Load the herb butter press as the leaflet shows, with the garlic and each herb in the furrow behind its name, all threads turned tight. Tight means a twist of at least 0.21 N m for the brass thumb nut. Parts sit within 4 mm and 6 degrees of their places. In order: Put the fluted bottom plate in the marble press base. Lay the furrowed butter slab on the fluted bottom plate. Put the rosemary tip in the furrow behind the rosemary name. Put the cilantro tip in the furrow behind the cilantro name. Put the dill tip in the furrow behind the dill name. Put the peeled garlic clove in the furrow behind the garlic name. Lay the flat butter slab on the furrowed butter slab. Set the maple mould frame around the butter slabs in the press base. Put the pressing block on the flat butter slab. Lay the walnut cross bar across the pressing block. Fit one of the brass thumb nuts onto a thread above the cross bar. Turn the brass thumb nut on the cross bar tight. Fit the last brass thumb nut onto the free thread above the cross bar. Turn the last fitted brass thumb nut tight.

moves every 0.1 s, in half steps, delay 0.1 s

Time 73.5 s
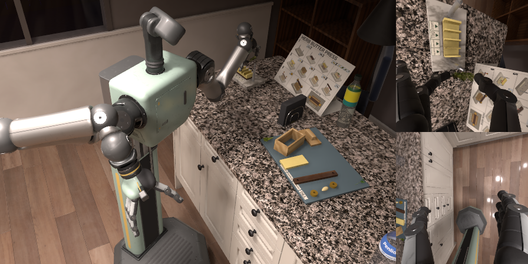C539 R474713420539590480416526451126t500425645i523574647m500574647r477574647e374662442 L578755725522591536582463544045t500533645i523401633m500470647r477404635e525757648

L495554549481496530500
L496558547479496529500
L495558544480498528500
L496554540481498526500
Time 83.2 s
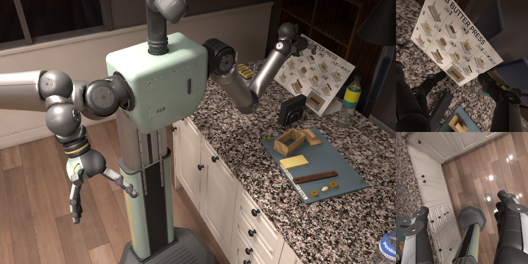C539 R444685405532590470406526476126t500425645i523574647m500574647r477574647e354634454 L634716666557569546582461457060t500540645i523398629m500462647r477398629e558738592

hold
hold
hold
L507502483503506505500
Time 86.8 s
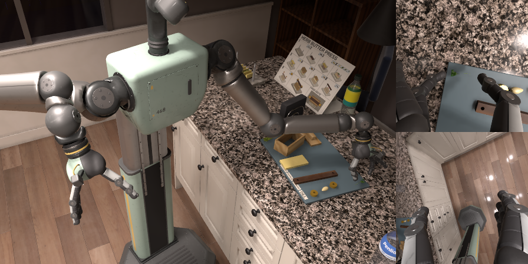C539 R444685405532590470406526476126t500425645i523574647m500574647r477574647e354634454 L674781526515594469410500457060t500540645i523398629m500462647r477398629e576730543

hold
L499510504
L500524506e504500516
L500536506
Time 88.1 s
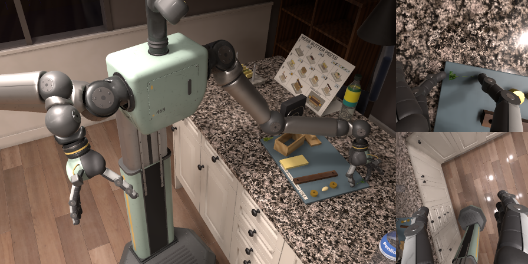C539 R444685405532590470406526476126t500425645i523574647m500574647r477574647e354634454 L674791527514594469409500458060t500540645i523398629m500462647r477398629e577730547

Lm500509500
Lt500495500m500505500
Lt500495500m500505500
Lt500495500m500504500
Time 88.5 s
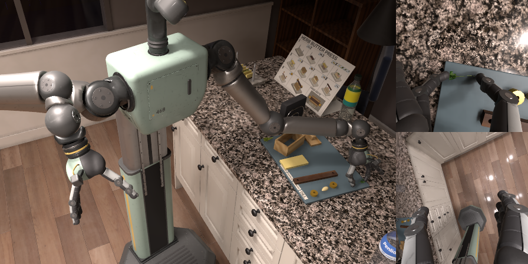C539 R444685405532590470406526476126t500425645i523574647m500574647r477574647e354634454 L674791527515594469409501458049t500536645i523398629m500468647r477398629e577731547

Lt500498500m500501500
Lt500498499i500502502m500504499r500501501
Li500504503r500502502
Lt500497499i500505504m500505499r500503503
L499494502i500505504
L499486502r500502502
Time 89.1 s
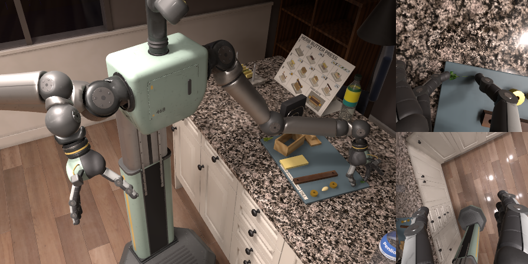C539 R444685405532590470406526476126t500425645i523574647m500574647r477574647e354634454 L674791527515594469409500458046t500534645i523401632m500470647r477399631e577730547

L499472502m500503500
L497458503i500502501
L494436515503500497500
L490416526507500492500
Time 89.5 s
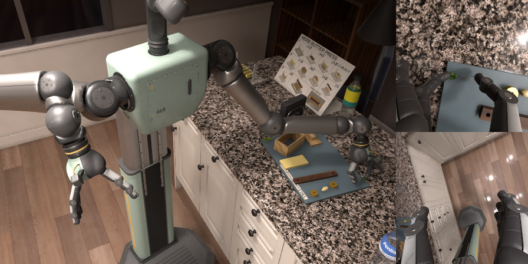C539 R444685405532590470406526476126t500425645i523574647m500574647r477574647e354634454 L674784527515594469409501458045t500533645i523405635m500470647r477402633e576731545

L485410544510500486500
L480414554511498484500
L479416565513498483500
L478420567516498482500
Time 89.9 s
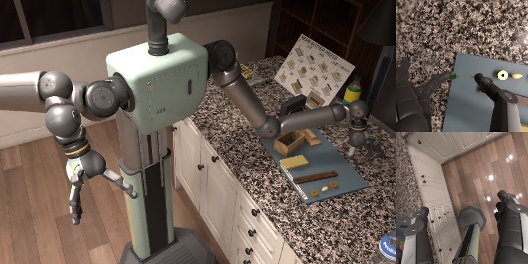C539 R444685405532590470406526476126t500425645i523574647m500574647r477574647e354634454 L671768535524594476410512458045t500533645i523405635m500470647r477402633e572734544

L480424569516498480500
L480424569516498480500
L478426567514498481500
L480432561514498481500
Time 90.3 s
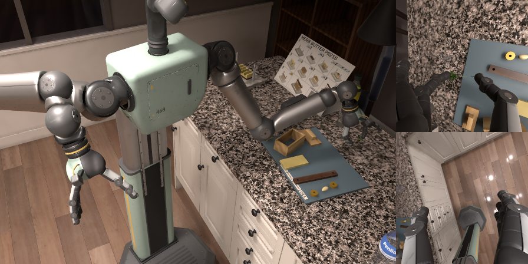C539 R444685405532590470406526476126t500425645i523574647m500574647r477574647e354634454 L667748552541591489415533459045t500533645i523405635m500470647r477402633e567738547

L484448545510498486500e500502508
L490464533507498492500e503498503
L495482517504500495500
L498494508502500499500
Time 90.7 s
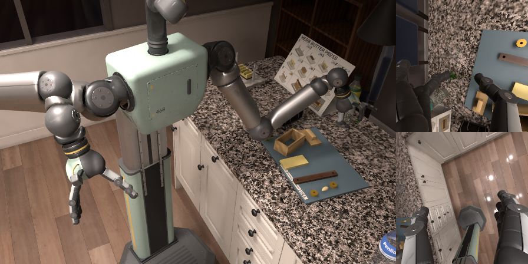C539 R444685405532590470406526476126t500425645i523574647m500574647r477574647e354634454 L664739561549587495419543461045t500533645i523405635m500470647r477402633e567738548

hold
hold
hold
B494501503
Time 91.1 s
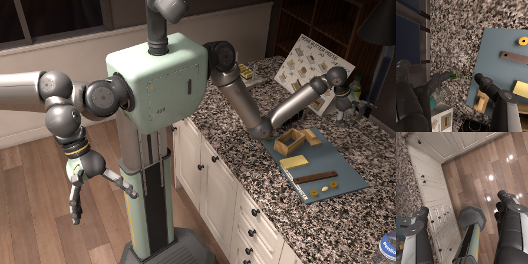C539 R444685405532590470406526476126t500425645i523574647m500574647r477574647e354634454 L664738561549587496419544461045t500533645i523405635m500470647r477402633e566738548

B485502508
B473503513
L495496511 B463504518
B454505522
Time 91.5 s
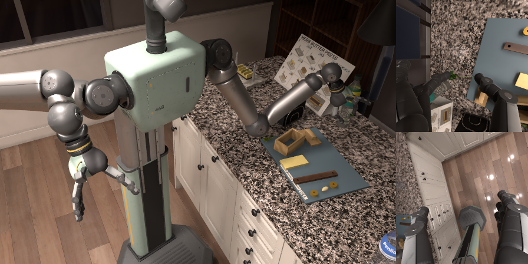C539 R445685410533590472407526474126t500425645i523574647m500574647r477574647e352634457 L660738573549587498420544459045t500533645i523405635m500470647r477402633e563738556

B446505526
B441506528
B436506531
B435506532
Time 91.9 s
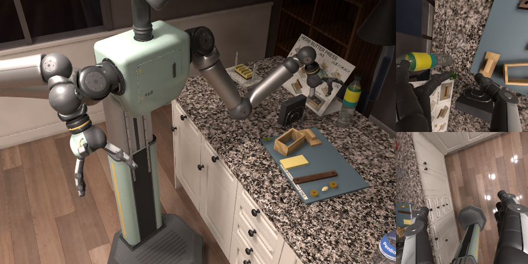C539 R441685431535590474409526466126t500425645i523574647m500574647r477574647e346634468 L642738611549587501424544453045t500533645i523405635m500470647r477402633e549738582

B436506532
B435506532
B439506530
B446505527
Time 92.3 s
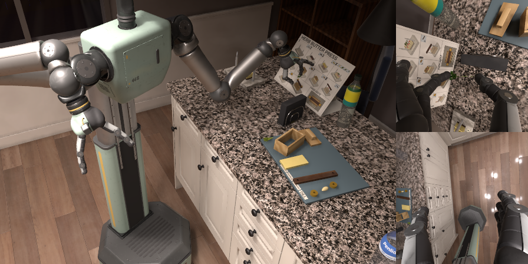C539 R435685456538590478414526457126t500425645i523574647m500574647r477574647e336634484 L616738656549587506429544445045t500533645i523405635m500470647r477402633e524738622

B452505524
B460504520
B471504514
B481502509
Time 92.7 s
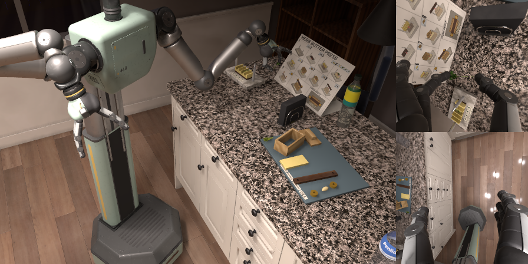C539 R430685470539590480417526451126t500425645i523574647m500574647r477574647e331634491 L598738681549587509433544440045t500533645i523405635m500470647r477402633e509738641

B492501504
hold
hold
hold
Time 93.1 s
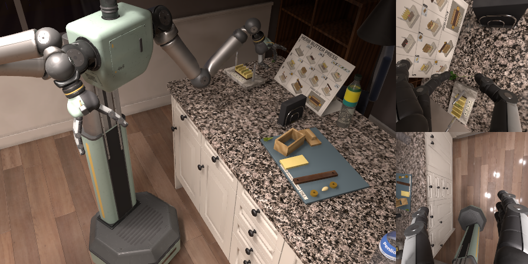C539 R430685471539590481417526451126t500425645i523574647m500574647r477574647e330634492 L597738683548587510433544440045t500533645i523405635m500470647r477402633e507738643

hold
hold
hold
hold
